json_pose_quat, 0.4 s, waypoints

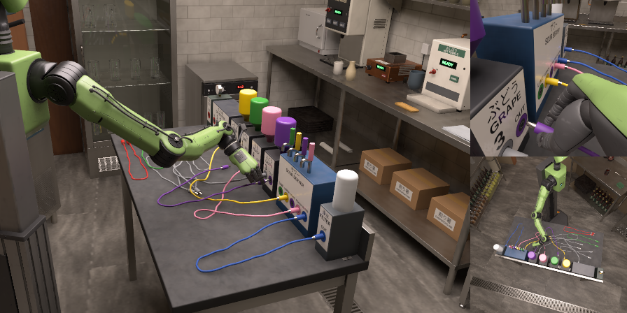R 371 -699 77, 24 -46 -85, -85 -53 5, 4, tips 17 33 124, 16 59 125, 7 45 63, -10 43 55. Base. Camera -1072 -839 845, 89 15 -42, 18 -98 4
{"arm": {"position": [0.371, -0.699, 0.077], "rotation": [0.151, 0.846, -0.460, 0.224], "gripper": 0.004, "thumb": [0.017, 0.033, 0.124], "index": [0.016, 0.059, 0.125], "middle": [0.007, 0.045, 0.063], "ring": [-0.010, 0.043, 0.055]}, "base": [0.000, 0.000, 0.000]}

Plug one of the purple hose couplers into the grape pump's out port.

{"arm": {"position": [0.377, -0.705, 0.073], "rotation": [0.143, 0.845, -0.463, 0.227], "gripper": 0.000, "thumb": [0.018, 0.042, 0.121], "index": [0.017, 0.051, 0.122], "ring": [-0.010, 0.043, 0.056]}}
